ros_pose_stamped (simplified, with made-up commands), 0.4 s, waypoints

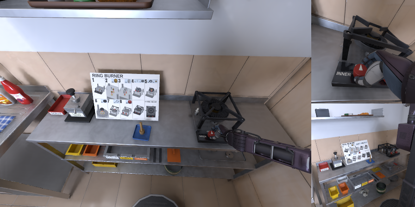R 477 -296 60, 13 32 -94, 93 -37 0, 31, tips 14 17 104, 20 61 105, 5 59 105, -9 36 47, -18 35 42. Base. Camera 128 2 679, 67 4 -74, 5 -100 0
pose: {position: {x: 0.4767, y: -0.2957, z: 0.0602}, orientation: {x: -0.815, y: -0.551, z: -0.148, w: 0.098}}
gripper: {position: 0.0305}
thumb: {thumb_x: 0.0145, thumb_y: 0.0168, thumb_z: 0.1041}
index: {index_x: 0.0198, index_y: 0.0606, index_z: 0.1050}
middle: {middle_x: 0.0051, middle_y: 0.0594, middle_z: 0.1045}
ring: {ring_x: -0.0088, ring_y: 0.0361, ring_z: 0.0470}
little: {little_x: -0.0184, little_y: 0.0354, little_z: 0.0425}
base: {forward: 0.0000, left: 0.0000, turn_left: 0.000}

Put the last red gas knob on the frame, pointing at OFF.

pose: {position: {x: 0.4759, y: -0.2972, z: 0.0510}, orientation: {x: -0.816, y: -0.551, z: -0.145, w: 0.099}}
gripper: {position: 0.0155}
thumb: {thumb_x: 0.0120, thumb_y: 0.0358, thumb_z: 0.0991}
index: {index_x: 0.0186, index_y: 0.0510, index_z: 0.1029}
middle: {middle_x: 0.0051, middle_y: 0.0516, middle_z: 0.1027}
ring: {ring_x: -0.0090, ring_y: 0.0363, ring_z: 0.0469}
little: {little_x: -0.0180, little_y: 0.0350, little_z: 0.0429}
base: {forward: 0.0000, left: -0.0001, turn_left: 0.000}
